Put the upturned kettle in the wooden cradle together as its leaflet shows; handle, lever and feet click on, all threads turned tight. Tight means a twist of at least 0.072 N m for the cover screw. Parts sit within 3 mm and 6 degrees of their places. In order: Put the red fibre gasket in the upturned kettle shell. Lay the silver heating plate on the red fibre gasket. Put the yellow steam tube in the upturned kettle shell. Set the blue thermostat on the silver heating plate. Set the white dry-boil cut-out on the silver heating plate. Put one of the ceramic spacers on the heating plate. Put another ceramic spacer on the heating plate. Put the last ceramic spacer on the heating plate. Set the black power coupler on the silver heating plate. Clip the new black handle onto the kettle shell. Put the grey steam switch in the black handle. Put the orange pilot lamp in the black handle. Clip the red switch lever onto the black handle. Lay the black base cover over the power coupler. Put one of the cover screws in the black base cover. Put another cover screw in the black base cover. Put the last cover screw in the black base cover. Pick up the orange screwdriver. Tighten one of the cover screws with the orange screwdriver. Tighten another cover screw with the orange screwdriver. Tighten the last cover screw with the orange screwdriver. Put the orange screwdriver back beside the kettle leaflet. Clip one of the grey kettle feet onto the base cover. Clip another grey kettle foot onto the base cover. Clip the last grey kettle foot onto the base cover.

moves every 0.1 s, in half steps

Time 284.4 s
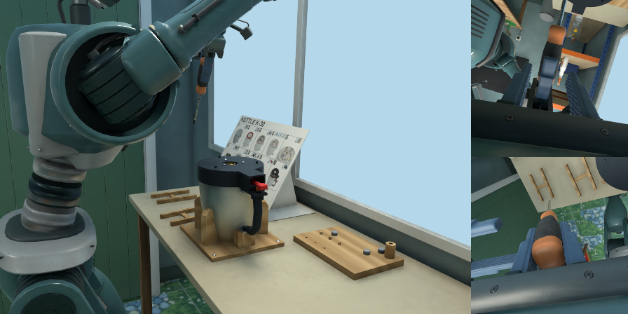C512 R478505514478589541524546414029e513458419 L475496524524546414595509531046e388486572

hold
L501500498
L505504488
L509508476500498500500
L512516463
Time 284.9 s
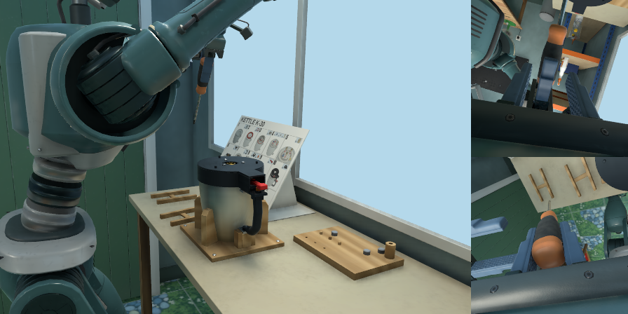C512 R478505513478589541524545414029e513458419 L476497521525546415594509532046e389486572

L513520456500498500500
L515522455
L513522459
L510518469
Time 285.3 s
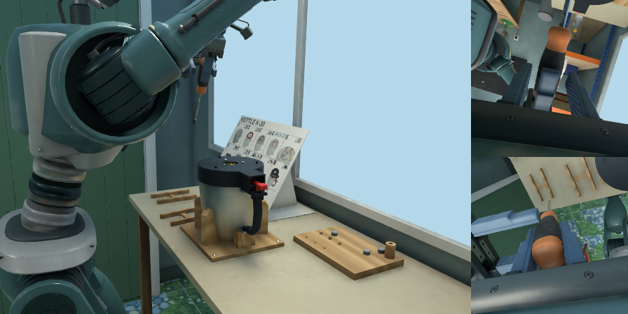C512 R478505513478589541524545414029e513458419 L479501512525546415594509532046e392484572

L505512478
hold
hold
hold
L500500500500500500460
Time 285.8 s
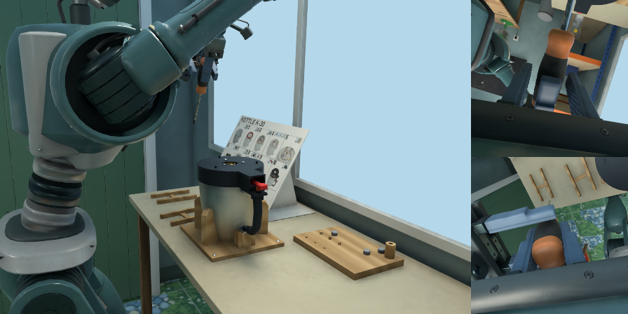C512 R478505513478589541524545414029e513458419 L479503509525546415594509532046e393484572

L500500500500500500460
L500500500500500500460
L500500500500500500462
hold
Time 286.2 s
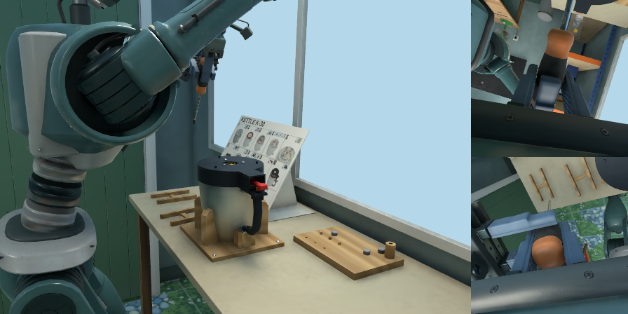C512 R478505513478589541524545414029e513458419 L479503509525546415594509533032e393484572

hold
hold
L500500500
hold
hold
R500500500500500500515
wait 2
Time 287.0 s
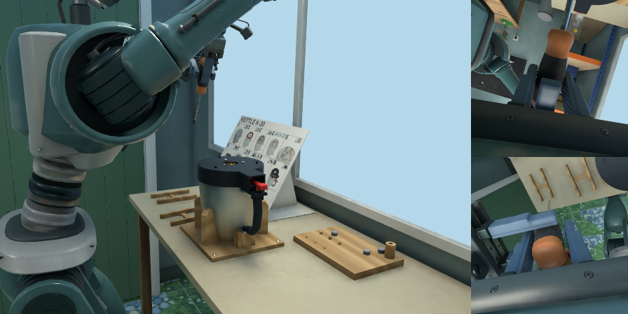C512 R478505513478589541524545414043e513458419 L479503509525546415594509532032e393484572

hold
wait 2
R503492497
R505480491
R511456481
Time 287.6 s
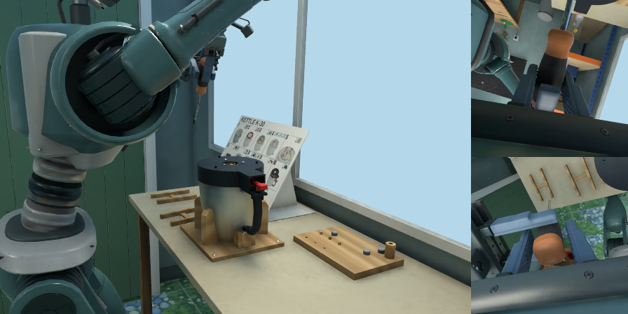C512 R478503513478589541524545414044e513458418 L479503509525546415594509532032e393484572

R516432469
R519428459498500499500
R523442454494500498500
R532472440490500494500 L500500500500504497500
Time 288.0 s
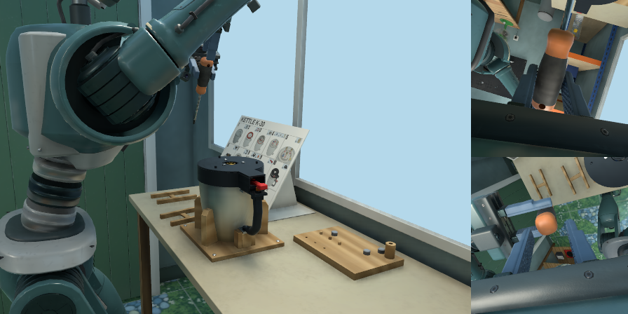C512 R483489504479590539524544413044e513454411 L479503509525546415594509532032e393484572

R541500420487498494500 L499500502501512493500
R551522405487498494500 L497506503504528485500
R555534397487500494500e520516415 L495516509509546476500e544486500
R555540397490500494500e515522411 L493528520510558469500e555486499
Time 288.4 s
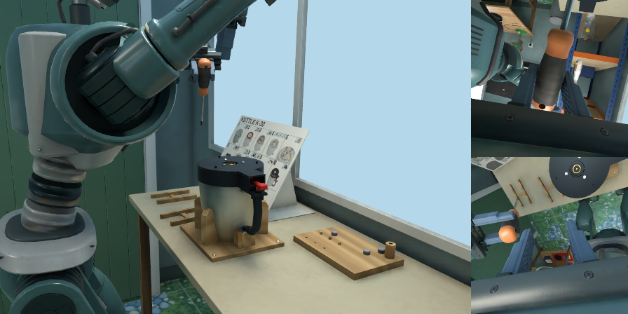C512 R493492485483594531527534410044e517457396 L479505510513547413599497513032e399483573

R555544397490500494500e513530409 L491540532511564465500
R554546399488500495500 L494552542512568463500
R554548399488500495500 L494562550512570463500
R554550402490498494500 L495572556512570463500
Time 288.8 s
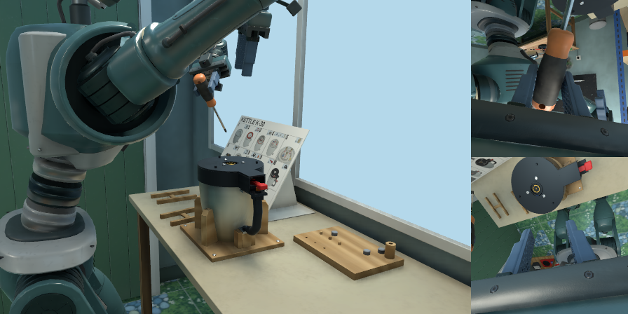C512 R505502463487596524528527408044e519465376 L477515519483555418589472463032e412483572

R554550402491498495500 L497578560512568463500
R551550402491500495500 L498584564512568463500
R551552402490500494500e482548422 L500590568514568462500e542516493
R553554403490500494500e477548428 L502594569514570462500e532516496
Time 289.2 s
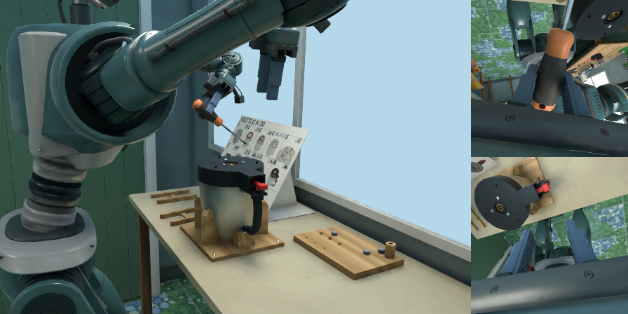C512 R516513441491598517529519406044e517476358 L477534533463569438549458424032e423487571

R553552403490500497500e474552431 L503594571514570462500e525520498
R553554403488500495500e470554436 L505598572512570461500e514524502
R551556405490498494500e468552442 L507598569512568461500e503524503
R549558408488498493500 L507598566512568461500e495524506
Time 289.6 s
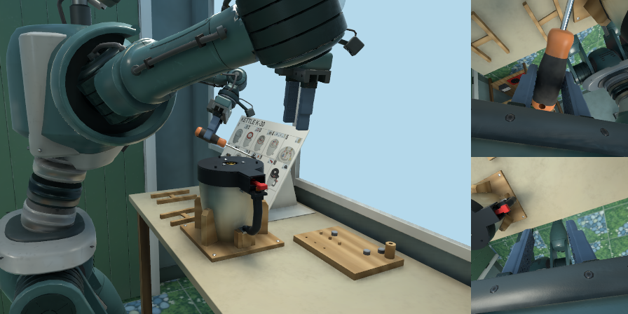C512 R528525420494599510530512405044e511488344 L477554548460585466493460409032e427492571

R548558412488500493500 L508596565514570462500
R539550431488500493500 L510590560514570462500
R524538455488500493500 L510582553511570462500
R512522479491500495500 L511570543511566462500
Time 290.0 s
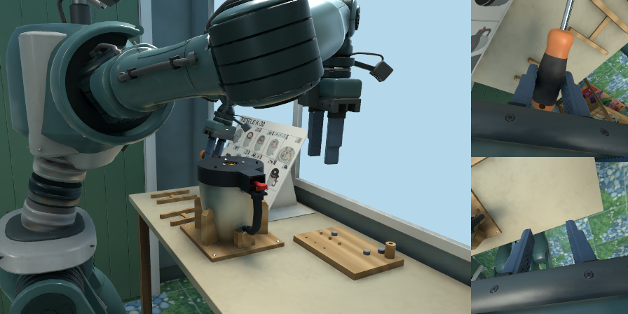C512 R536536405499600502531502405044e505495337 L479574561475596493439478424032e423498573

L511556533511562465500
L509538521510552472500
R500500500 L505522509505534481500
L503510503503518490500
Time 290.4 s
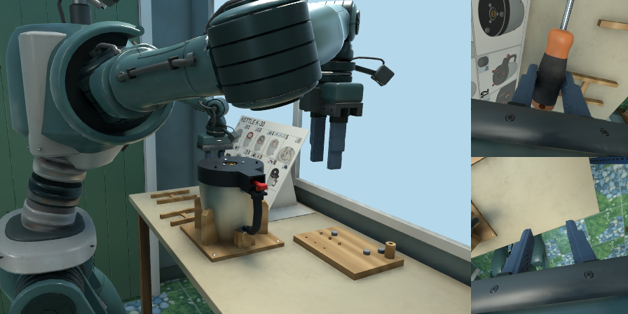C512 R536537404500600500531500405044e505496337 L481583566495600505412498452032e416501575

L502502501501508496500
hold
hold
L500500500
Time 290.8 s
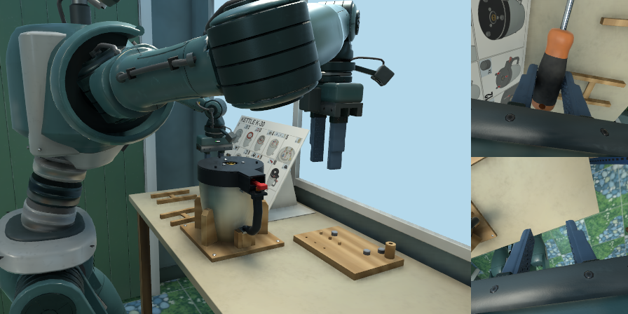C512 R536537404500600500531500405044e505496337 L481584566497600506411500455032e415501575

R500510500e500508500 L501508498e503502500
R500524500e500522500 L501524498e503518500
R500540500e500534500 L500540500e503532500
R500544500e500536500 L500544500e501536498
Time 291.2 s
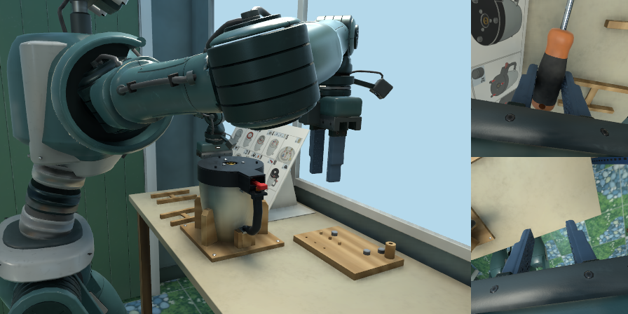C512 R536543404500600500531500405044e505500337 L481590566497600506411500455032e415505575

R500538500e500536500 L500538500e500536500
R500534500e500534500 L500532500e500534500
R500534500e500532500 L500532500e500532500
R500530500e500532500 L500530500e500530500
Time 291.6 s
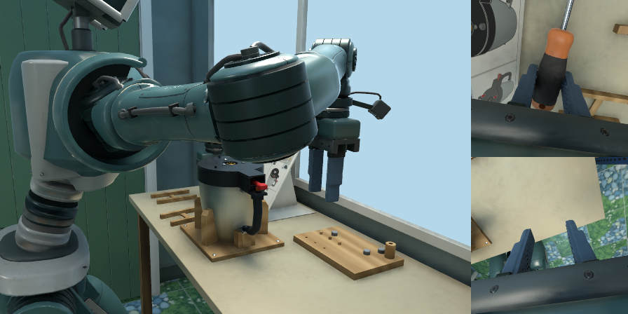C512 R536551404500600500531500405044e505507337 L481598566497600506411500455032e416513575

R500530500e500532500 L500532500e500532500
R500530500e500532500 L500530500e497534500
R500526500e502532501 L500526500e496532499
R500514500e502524501 Le496522499
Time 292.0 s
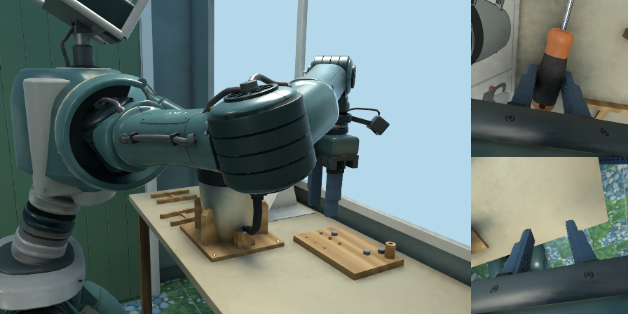C512 R536557404500600500531500405044e505514337 L481604566497600506411500455032e415520575

hold
hold
L500500500
hold
hold
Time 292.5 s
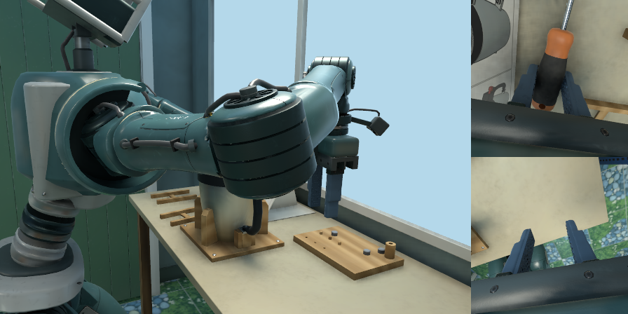C512 R536557404500600500531500405044e505516337 L481603566497600506411500455032e415521575

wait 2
L498504499
L498506499
L500508500
L500508500
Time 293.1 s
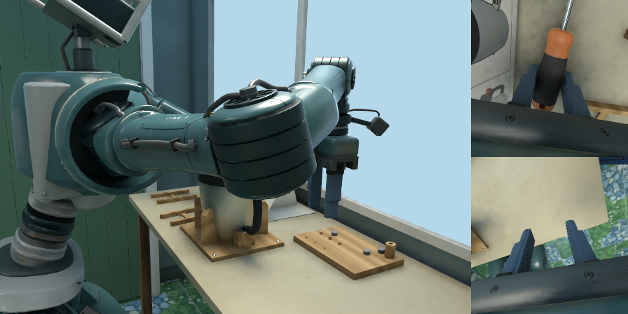C512 R536557404500600500531500405044e505516337 L481605566497600506411500455032e415521575

L500508500
L500508500
L500508500
L500508500
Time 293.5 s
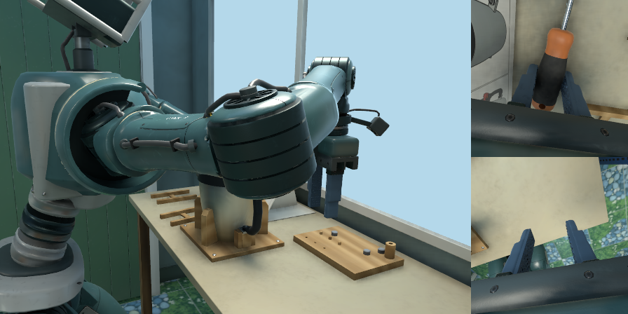C512 R536557404500600500531500405044e505516337 L481606566497600506411500455032e416522575

L500508500
L500500500
hold
hold
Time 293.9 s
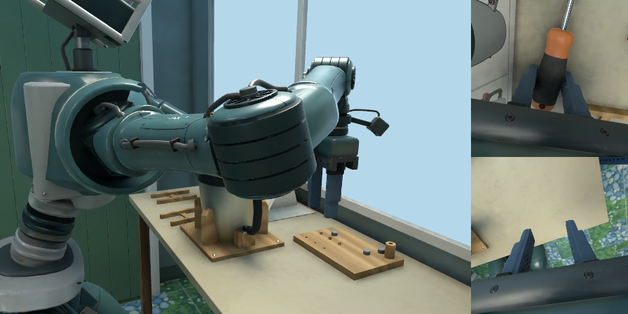C512 R536557404500600500531500405044e505516337 L481606566497600506411500455032e416522575

hold
hold
hold
R504504514500504500478 L500500500500500500511
R511508533500510500500 L500498500
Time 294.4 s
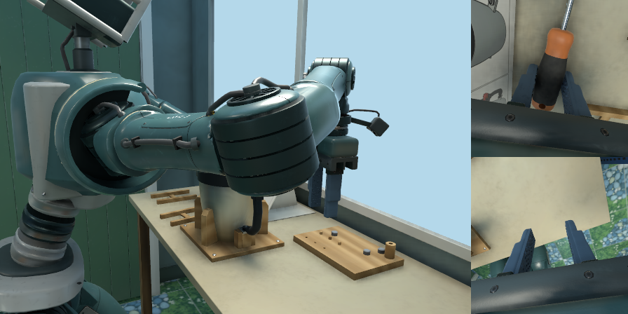C512 R537557406500600500529500404038e506515338 L481606566497600506411500455037e416522575

R522518561500512500500 L500484500
R530526585500512500500 L500466497
R534532599500512500500 L492438494
R538536607500512500500 L482412490498500499500
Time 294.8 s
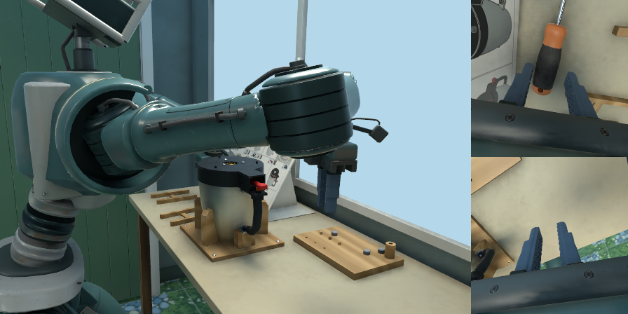C512 R543563425500600499520500402022e517510351 L480596565497600506411500455043e413520575

R536538609500512500500e556480602 L466396485496498499500
R536542609501510498500 L454394480
R538544607501510498500 L446396478496500499500
R538546607501510498500 L440398475
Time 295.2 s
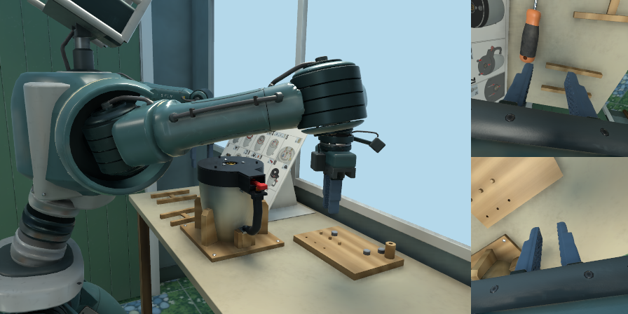C512 R551573448499600499513499401022e528508374 L470573560499600503411501455043e400515575

R538548607501510498500 L437406476496500499500
R538552605501510498500 L440418475
R536556603501510498500 L453448481497500500500
R537558602501512498500 L469478487496500502500
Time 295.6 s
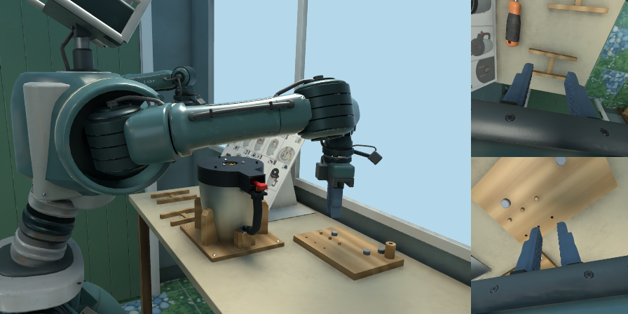C512 R559584471500600499505499400022e533513399 L459559556500600501411501455043e388515574

R535558595501512498500 L485496493
R530558583501512498500
R522548558501510498500 L500502500500500500500
R514534533501508498500
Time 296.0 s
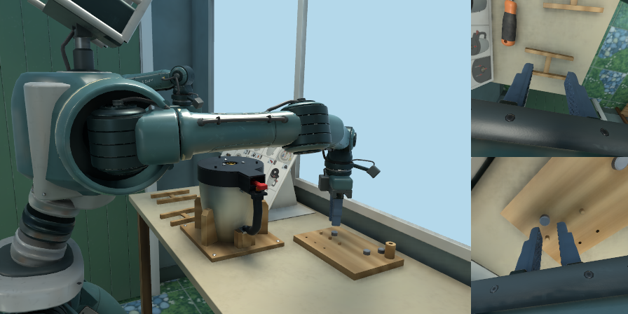C512 R564596486500600500497500400022e530523420 L458559555500600500411500455043e387516574

R507516514
hold
hold
R501508498
R501516498
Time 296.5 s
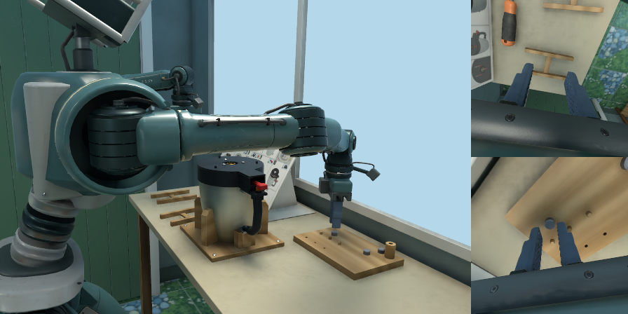C512 R564597487500600500496500400022e529525423 L458559555500600500411500455043e387516574

R501524498497500500500
R503526500
R500522500
R500514500
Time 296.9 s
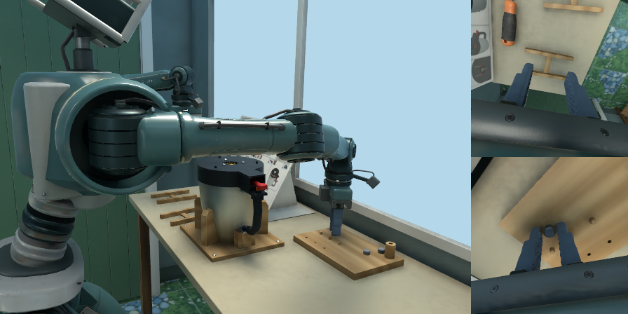C512 R565602487500600499496499400022e528528424 L458559555500600500411500455043e387516574

hold
R500502500
hold
hold
R500500500500500500478
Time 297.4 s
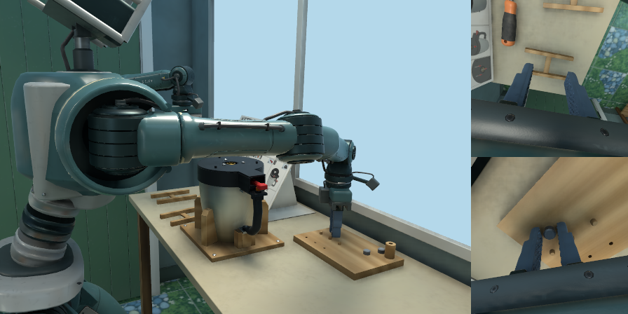C512 R565603487500600499496499400022e528529425 L458559555500600500411500455043e387516574

hold
hold
hold
R500492500
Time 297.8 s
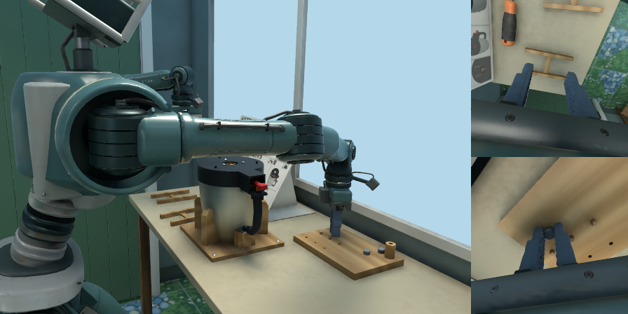C512 R565603487500600499496499400015e528529425 L458559555500600500411500455043e387516574

R500478500
R493454502
R479428506
R463412510
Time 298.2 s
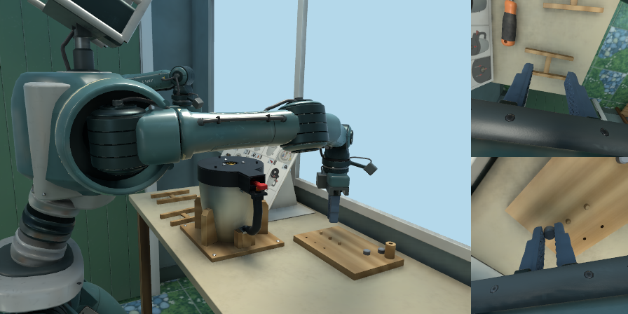C512 R562591488501600499496499400015e529523422 L458559555500600500411500455043e387516574

R443406515
R429408519e495434488
R424412522
R418418523500500503500
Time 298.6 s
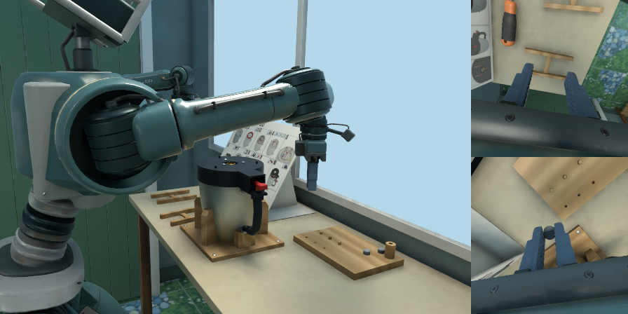C512 R547572492501600499496499400015e528510420 L458559555500600500411500455043e387516574

R415422523
R413426523
R407432524
R401440524
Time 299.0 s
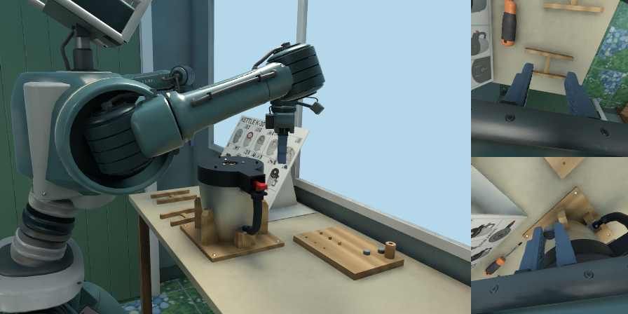C512 R527556497500600499496500400015e525500422 L458559555500600500411500455043e387516574

R399450524500498500500
R393460525
R390472525
R394488523
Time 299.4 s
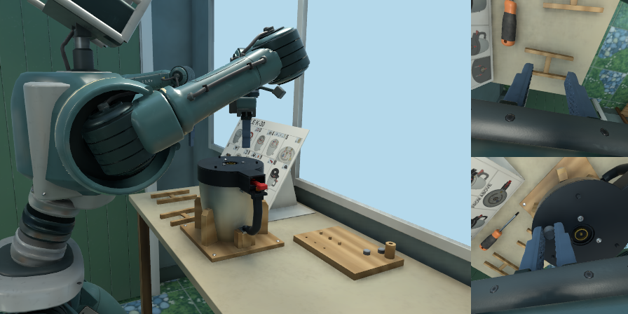C512 R504548503501600500496500400015e519493428 L458559555500600500411500455043e387516574

R401504521
R423518517
R455524510
R479522503
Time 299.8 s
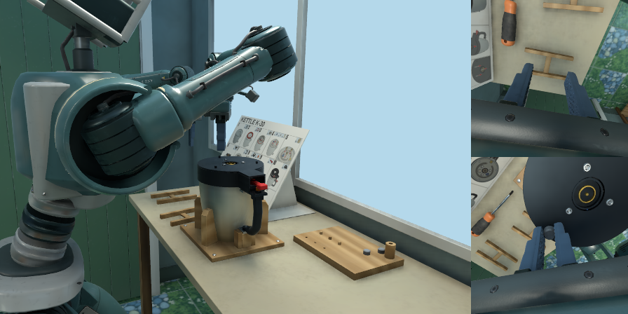C512 R490552506500600500496500400015e515491435 L458559555500600500411500455043e387516574

hold
hold
hold
R501502498
R501506498500496500500
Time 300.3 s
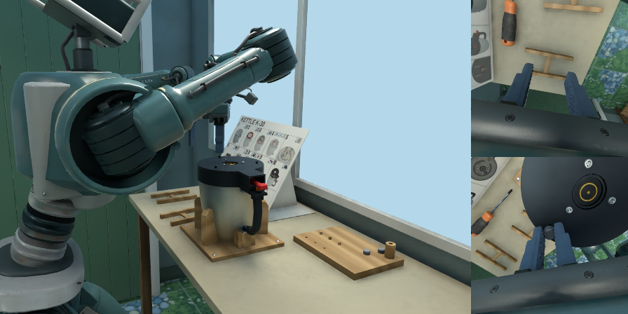C512 R489553506500600500497500400015e515492435 L458559555500600500411500455043e387516574

R500508497
R498510499
R500512500
R500512500
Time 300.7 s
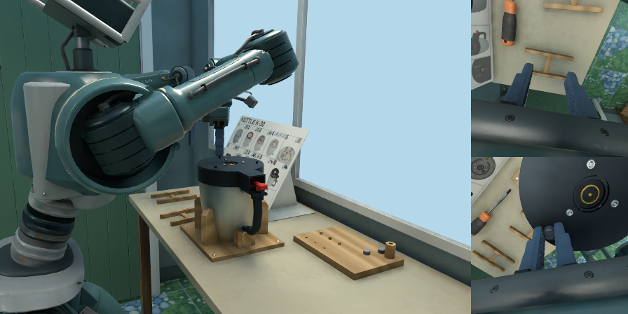C512 R489555505500600500498500400015e515493435 L458559555500600500411500455043e387516574

R500512500
R500510500
R500510500
R500516500 L500500500
R500520500
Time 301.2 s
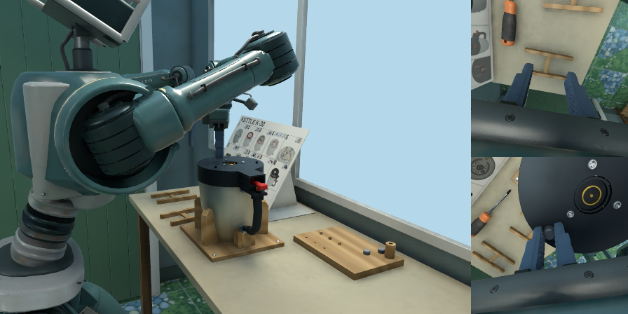C512 R489556506500600500498500400015e515494435 L458559555500600500411500455043e387516574

R500526500
R501530498
R502500501500500500500
R500500500497500500500
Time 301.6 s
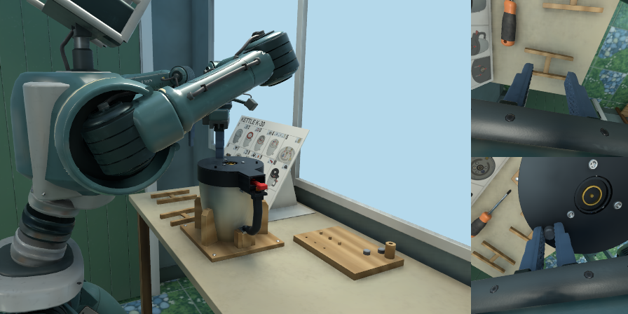C512 R489556506500600501498501400015e515494435 L458559555500600500411500455043e387516574

hold
hold
R500500500
hold
R500500500500500500510
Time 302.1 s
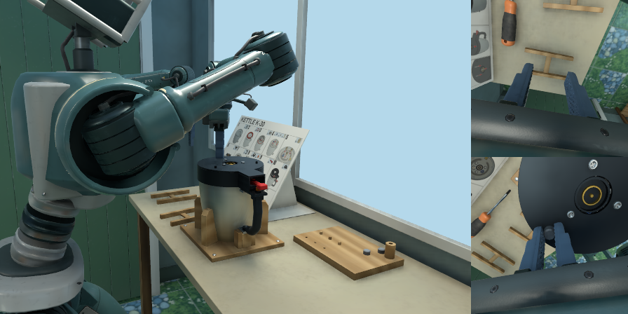C512 R489556506500600500498500400015e515494435 L458559555500600500411500455043e387516574

R501500498500498500507
hold
hold
hold
R500488500
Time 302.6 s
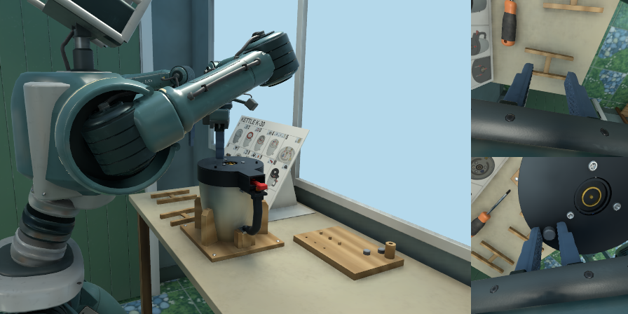C512 R489556505500600500499500400022e515494435 L458559555500600500411500455043e387516574

R500474500
R512468495500502500500
R530470486500504500500
R559480474
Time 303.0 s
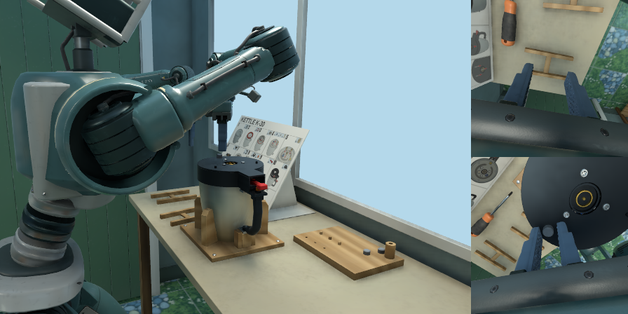C512 R492550504500600500497500400022e516491433 L458559555500600500411500455043e387516574

R585492461500504500500
R601506451
R606516448500502500500
R607524447500504500500
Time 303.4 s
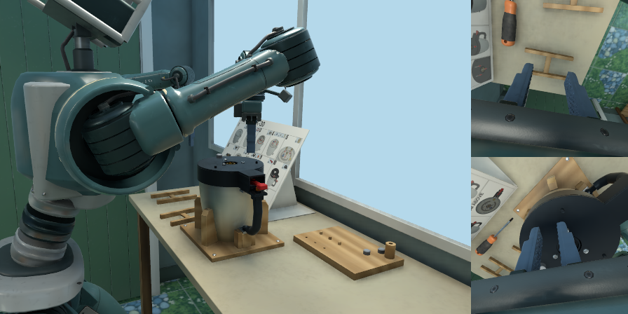C512 R513551495500600500495500400022e523494420 L458559555500600500411500455043e387516574

R609530448
R603538448500502500500
R602544450500502500500
R599550450500504500500
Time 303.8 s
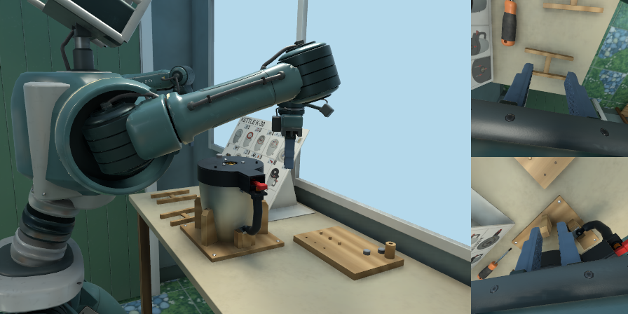C512 R535559483499600500493500400022e529501408 L458559555500600500411500455043e387516574

R596554450
R594558451500504497500
R594560451
R591566451500504500500
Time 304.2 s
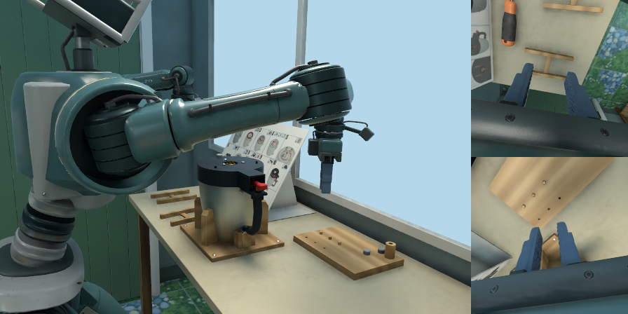C512 R556571472500600500491500400022e532509401 L458559555500600500411500455043e387516574

R587570453
R581572456501502498500
R572570461501504498500
R550558472
